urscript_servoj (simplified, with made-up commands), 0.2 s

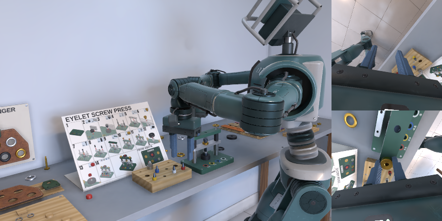R joints 82 22 -85 109 -96 94 2, 382 -28 159, 0 0 -100, -100 9 0, 26. L joints 89 80 -85 125 -87 93 -60, 347 332 196, 0 -1 -100, 96 -27 0, 45. Torso joints 430. Base. Camera 134 1192 540, 28 -93 -22, -96 -29 -3
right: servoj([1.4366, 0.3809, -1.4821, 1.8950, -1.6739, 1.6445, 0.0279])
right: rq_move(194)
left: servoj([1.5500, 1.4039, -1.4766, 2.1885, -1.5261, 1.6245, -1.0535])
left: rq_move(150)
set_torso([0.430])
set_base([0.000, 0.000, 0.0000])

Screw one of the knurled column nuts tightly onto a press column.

right: servoj([1.4228, 0.3719, -1.4672, 1.8835, -1.6796, 1.6632, 0.5030])
right: rq_move(255)
left: servoj([1.5496, 1.4037, -1.4772, 2.1872, -1.5266, 1.6239, -1.0547])
